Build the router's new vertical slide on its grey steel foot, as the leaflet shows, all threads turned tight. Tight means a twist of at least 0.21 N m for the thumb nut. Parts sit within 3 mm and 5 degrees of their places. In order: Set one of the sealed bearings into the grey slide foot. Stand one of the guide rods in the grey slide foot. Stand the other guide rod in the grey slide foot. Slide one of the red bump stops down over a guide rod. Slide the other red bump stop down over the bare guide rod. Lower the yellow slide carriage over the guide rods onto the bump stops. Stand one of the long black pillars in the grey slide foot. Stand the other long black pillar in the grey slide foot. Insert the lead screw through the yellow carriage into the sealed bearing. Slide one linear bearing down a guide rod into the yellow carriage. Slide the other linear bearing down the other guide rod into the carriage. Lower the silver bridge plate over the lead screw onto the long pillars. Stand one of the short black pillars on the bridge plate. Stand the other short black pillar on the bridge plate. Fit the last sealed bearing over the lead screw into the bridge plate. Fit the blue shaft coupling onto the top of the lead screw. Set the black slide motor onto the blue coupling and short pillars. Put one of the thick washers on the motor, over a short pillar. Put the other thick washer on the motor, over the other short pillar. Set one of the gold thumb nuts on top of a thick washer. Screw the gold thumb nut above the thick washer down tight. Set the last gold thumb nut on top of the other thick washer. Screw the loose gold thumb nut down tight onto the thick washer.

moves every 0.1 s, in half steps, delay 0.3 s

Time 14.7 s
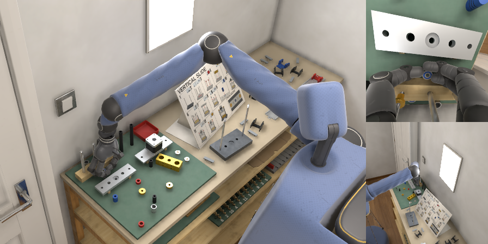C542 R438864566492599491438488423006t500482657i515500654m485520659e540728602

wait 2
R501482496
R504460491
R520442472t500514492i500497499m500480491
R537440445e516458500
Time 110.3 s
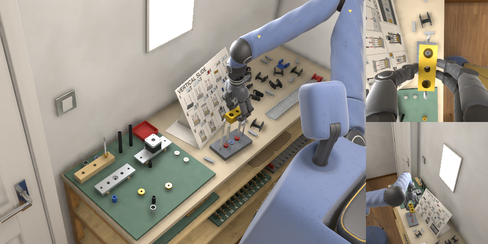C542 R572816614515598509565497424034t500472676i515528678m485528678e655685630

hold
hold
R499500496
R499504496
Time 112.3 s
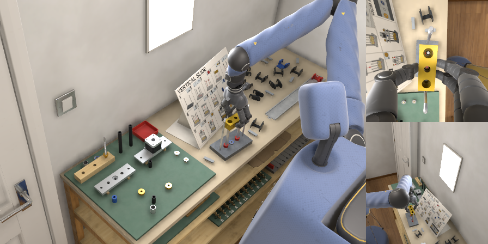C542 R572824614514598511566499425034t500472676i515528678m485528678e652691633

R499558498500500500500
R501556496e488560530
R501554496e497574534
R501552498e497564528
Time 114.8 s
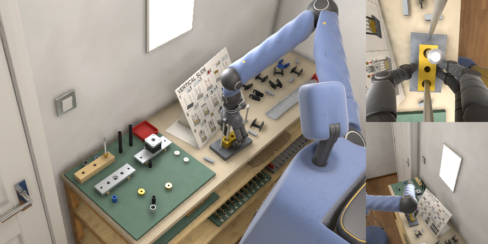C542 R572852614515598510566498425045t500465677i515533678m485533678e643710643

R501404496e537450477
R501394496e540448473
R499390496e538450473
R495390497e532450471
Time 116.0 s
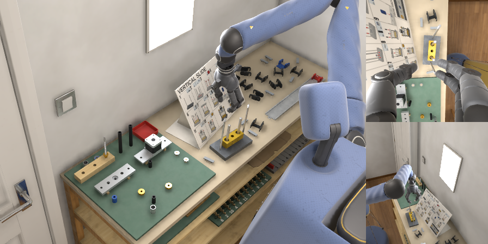C542 R557800613513599509566498425046t500465677i515533678m485533678e648678625

R393478489e420498490
R393480489498498506500e419500487
R393482491497498505500e419502485
R393482491497500505500e420506483
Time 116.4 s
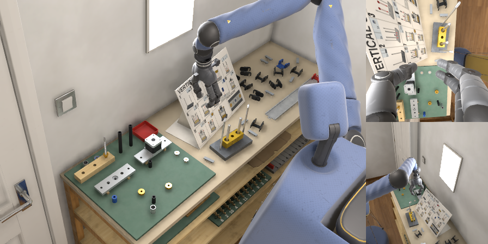C542 R534795612511599506566497425046t500465677i515533678m485533678e630674622

R393484491497500505500e418508483
R395488491497500505500e418512481
R395488491497500505500e417514478
R393490489497500505500e415518476
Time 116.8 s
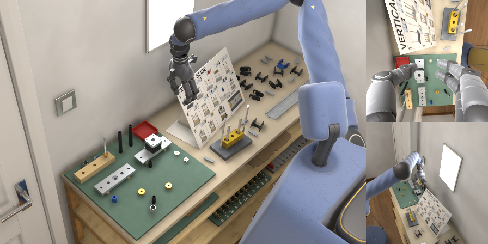C542 R510792610509600503566496425046t500465677i515533678m485533678e611674617

R393492489498500506500e414520474
R393500491498498506500e412526473
R395510491497498505500e412532473
R405534492
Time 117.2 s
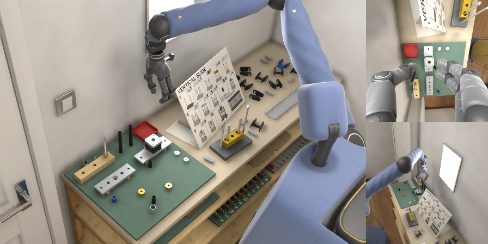C542 R487790609507600500566496425046t500465677i515533678m485533678e593676611

R419558494499500504500e428564500
R448584495e449578522
R476598498501500504500e469572531
R496602501e481566532
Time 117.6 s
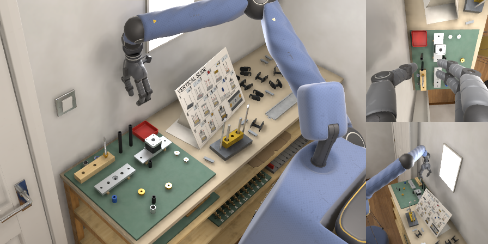C542 R465795608505600498567495426046t500465677i515533678m485533678e573681605

R502592499e485558527
R503572497
R499544496
R501520496
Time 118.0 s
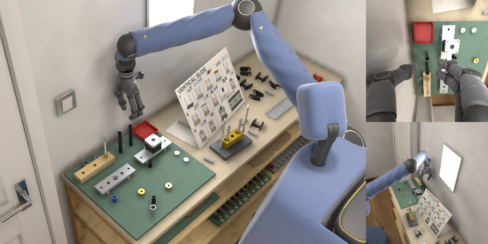C542 R460816608503600498567496426046t500465677i515533678m485533678e565695609

hold
hold
hold
Rt500504500i500496500m500496500
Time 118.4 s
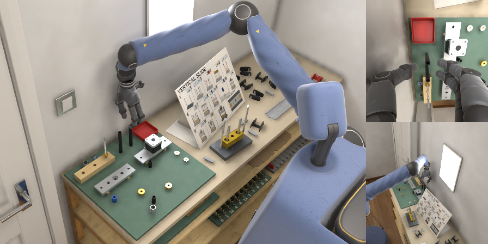C542 R460825608503600498567497426046t500465677i515533678m485533678e564702612

Rt500512500i500488500m500488500
Rt500512500i500488500
Rt500502500i500498500m500499500
Rt500508497i500493498m500494498
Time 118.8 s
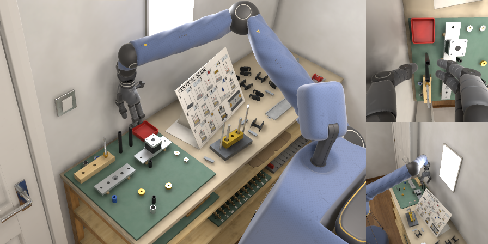C542 R460825608502600498567497426042t500467677i515532678m485531678e564702612

Rt500503499i500498499m500498499
Rt500511497i500492498m500492498
Rt500514495i500489497m500489497
Rt500516494i500487496m500487496
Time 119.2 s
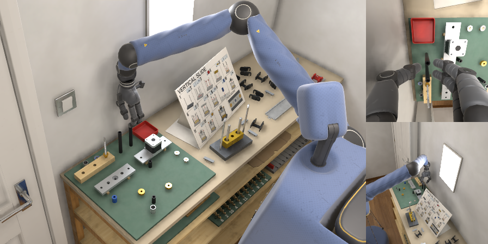C542 R460825608502600498567497426023t500477676i515522677m485523677e564702612

Rt500496502i500503501m500503501
Rt500488505i500508503m500507503
hold
Ri500504502
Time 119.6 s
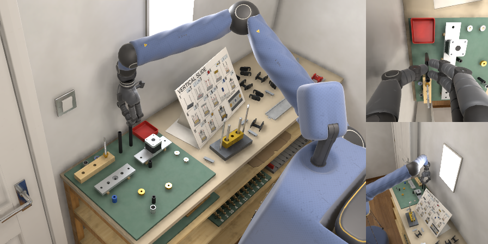C542 R460825608502600498567497426000t500492671i515511674m485511674e564702612

Rm500501501
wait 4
R501502498
R500520500
R500542500
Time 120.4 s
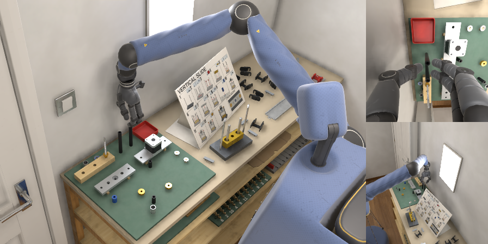C542 R460825608503600498567497426019t500479676i515520678m485520678e564702612

R498556499
R498558499
R501548498
R501532496
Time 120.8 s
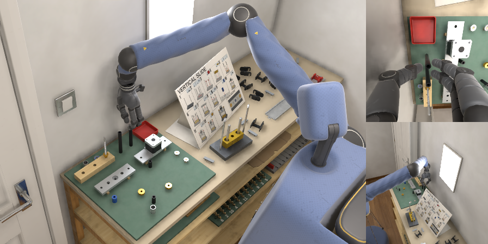C542 R460831608503600498567497426019t500479676i515520678m485520678e563705613

R501514496
hold
hold
hold
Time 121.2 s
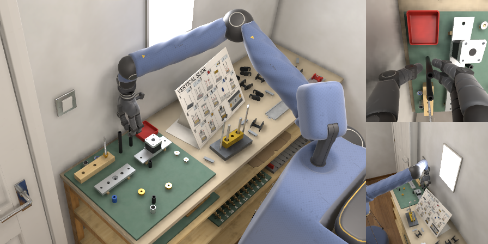C542 R460841608503600498567497426019t500479676i515520678m485520678e561712615

Rt500503500i500496500m500496500
Rt500504500i500495500m500495500
Rt500504500i500495500m500495500
Rt500504500i500495500m500495500
Rt500504500i500495500m500495500
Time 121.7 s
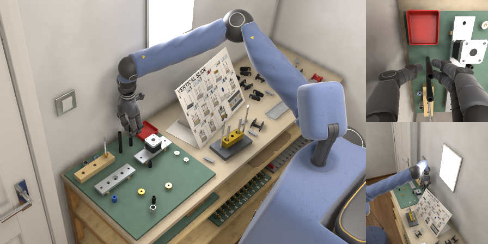C542 R460841608503600498567497426017t500480676i515519678m485519678e561712615

R501498496t500504500i500495500m500495500
Rt500504500i500494500m500495500
Rt500499501i500494500m500494500
Rt500502499i500498499m500498499
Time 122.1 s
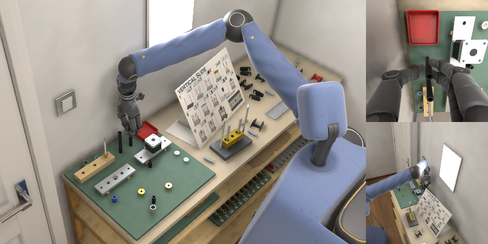C542 R460841608503600498567497426006t500485676i515513678m485513678e561712615

Rt500504498i500497498m500497498
hold
Rt500506498i500496498m500495498
hold
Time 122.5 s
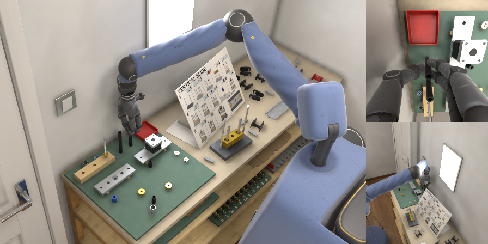C542 R460841608503600498567497426003t500485677i515509679m485510679e561712615

hold
R501476498e498490493
R503452497e504474491
R512430495e516462494
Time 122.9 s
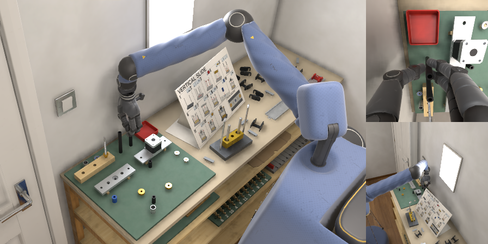C542 R460841608503600498567497426001t500486676i515509678m485510678e561712615

R526418494e529456499
R549414496e549452509
R569420495e564450515
R580428494e574454519
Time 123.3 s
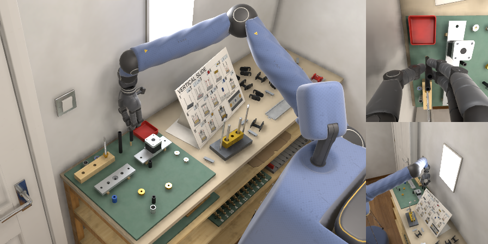C542 R461831608502600498567497426001t500486676i515509678m485510678e563706614

R584432493e577458520
R587436492499502498500e580462519
R589438492e580464517
R591442493e583468515
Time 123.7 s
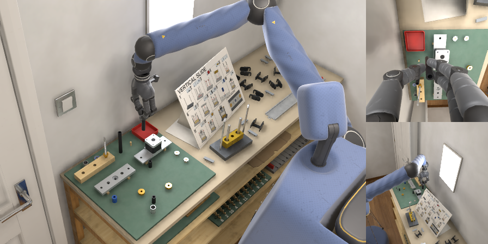C542 R476814607502600498567498426001t500486676i515509678m485510678e578694618

R593444493e585472516
R595448492e587476514
R597452492e590478513
R601460493e592484511
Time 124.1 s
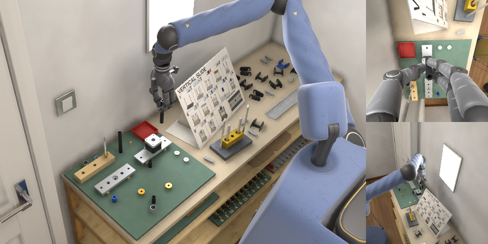C542 R496802606502600498567497425001t500486676i515509678m485510678e598685621

R601464491e594490512
R603470492e594496512
R605476492e596500511
R607484493499502496500e598508511
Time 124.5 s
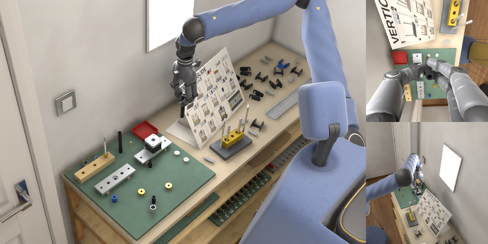C542 R517792605502600498567497425001t500486676i515509678m485510678e619680624

R605490492e596514510
R601494493e595516508
R591496493499500498500e587518506
R570498493e567518505
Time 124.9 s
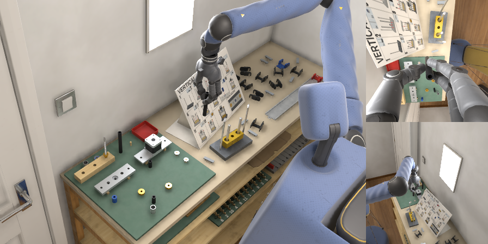C542 R540788604502600498566497425001t500486676i515509678m485510678e641679626

R545500493e543514503
R522500495
hold
hold
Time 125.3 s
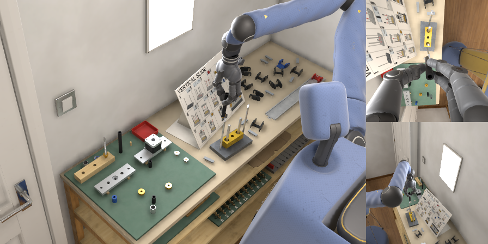C542 R557788603502600497566496425001t500486676i515509678m485510678e660683627

hold
hold
hold
R501496496
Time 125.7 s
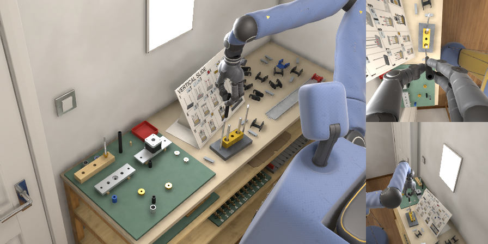C542 R559788603503600497566495425001t500486676i515509678m485510678e662683627

hold
hold
R501498496
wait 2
R499498496
R499502498
R499506498
R499508498
R499506498499500502500
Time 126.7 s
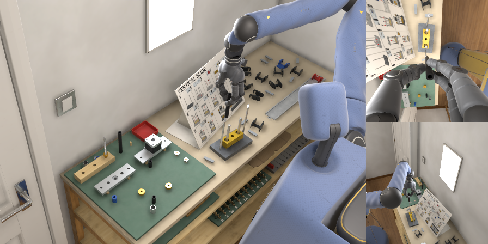C542 R559788603503600497566495425001t500486676i515509678m485510678e662683627

R499506498
R499506496
R499506496
R499506498
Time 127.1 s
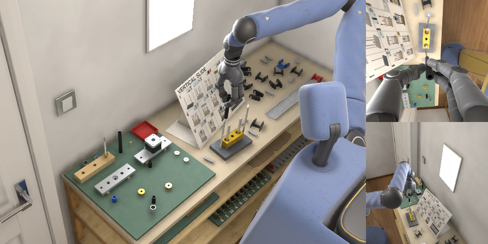C542 R559790603503600497566495425001t500486676i515509678m485510678e662684628

R499506498
R499504496
R501500496
hold
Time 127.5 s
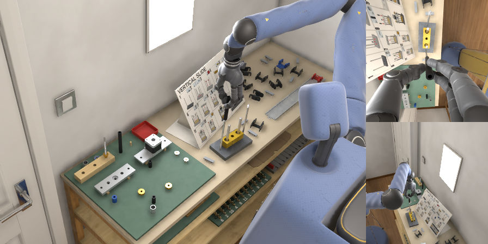C542 R558792603503600496566496425001t500486676i515509678m485510678e661686629

hold
hold
R499516496
R499536496
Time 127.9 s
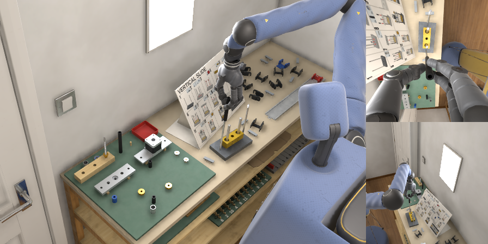C542 R558793603503600496566496425001t500486676i515509678m485510678e661686629

R501550498e492524516
R501554498e492524516
R499554496e491530518
R501556496e491534520
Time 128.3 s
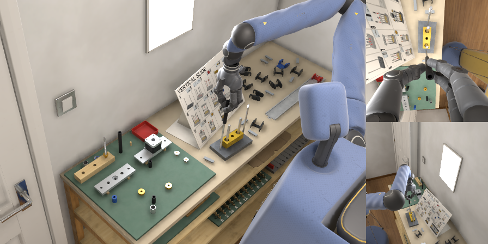C542 R558798603503600496566495425001t500486676i515509678m485510678e660688630

R501554498e491532518
R499554498e491532518
R501556496e489534518
R501556496e489532518
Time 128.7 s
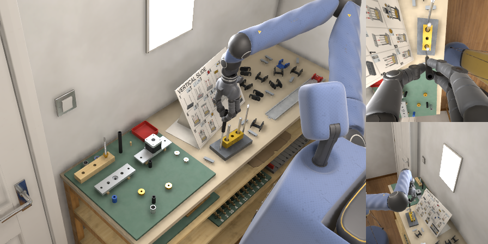C542 R558811603503600496566495425001t500486676i515509678m485510678e657693634

R501556496
R499554496
R499554496
R501548498
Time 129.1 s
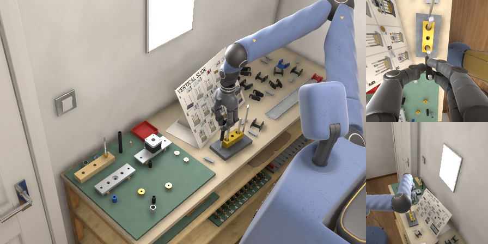C542 R558824603503600496566495425001t500486676i515509678m485510678e653699637

R501536498
R501524496e501532513
R501510496
hold
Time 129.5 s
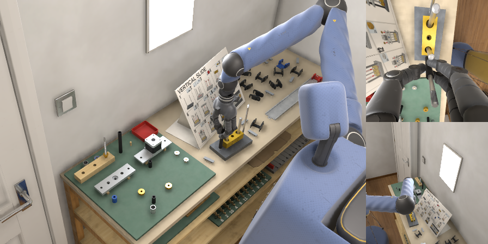C542 R558836603503600496566495425000t500486676i515509678m485510678e649705641

hold
hold
Ri500497499
R499498498t500502499i500500499m500499499
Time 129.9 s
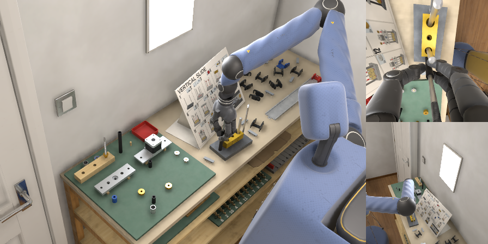C542 R559838603503600497566496425000t500486676i515509678m485510678e649709642

Rt500497500i500505500m500504500
Rt500494500i500509500m500508500
Rt500494500i500509501m500508500
Ri500508501m500507500
Ri500503500m500503500
hold
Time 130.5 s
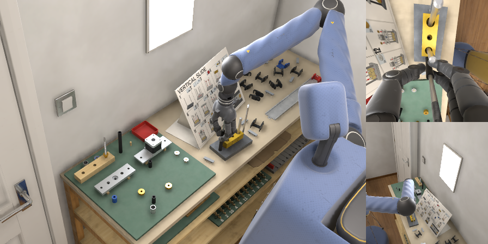C542 R558838603503600497566496425007t500484676i515513677m485513678e649709642

Ri500499500m500499500
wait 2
R501476496t500498500i500501500m500501500
R501450496
R501422498500500500500
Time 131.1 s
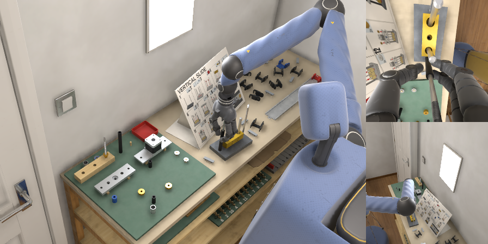C542 R558838603503600497566496425016t500480676i515519678m485519678e649709642

R499406496m500501500e530458479
R499394496e529450475
R493390496e524450473
R476396496e503452474
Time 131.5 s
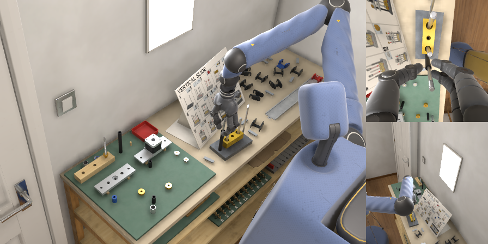C542 R559826603502600496566496425019t500478676i515520678m485519678e652705640

R456408495e475452475
R427432494e441458481
R405456492e415466484
R393480491e400478488
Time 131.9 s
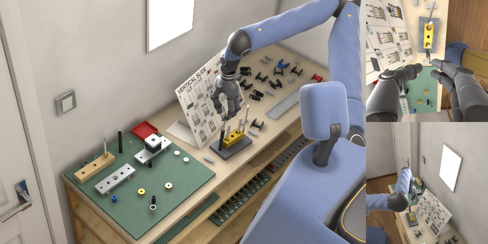C542 R555804603502600496566496425019t500478676i515520678m485520678e656694634

R391496490e397488490
R393508491e397500490
R395512491e400506489
R395518489501498502500e400512489
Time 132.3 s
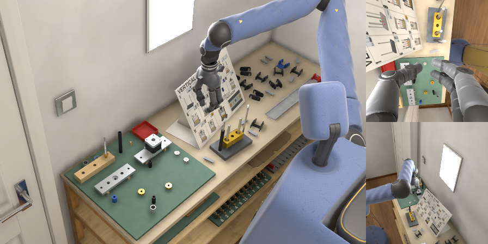C542 R535796602503600496566495425019t500478676i515520678m485520678e639685630

R395524489e400516487
R397530492e401520485
R397534492
R397538492
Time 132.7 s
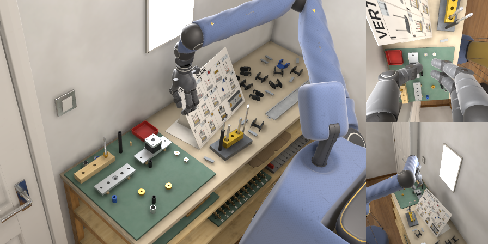C542 R512800601504600496567495426019t500478676i515520678m485520678e616684626

R399542492
R403542493
R403542491e407536470
R401542491503500503500
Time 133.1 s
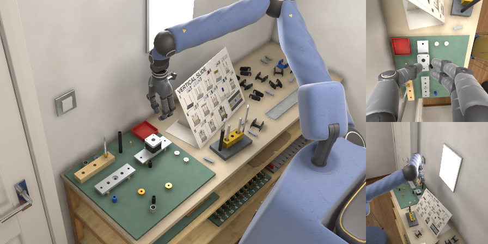C542 R489808599504600496567495426019t500478676i515520678m485520678e593689622

R401542491
R406542494
R414538496
R435528496
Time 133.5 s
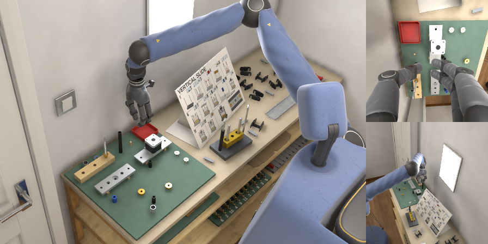C542 R468817598503600497567495426019t500478676i515520678m485520678e573696615

R458518495
R482508497
hold
hold
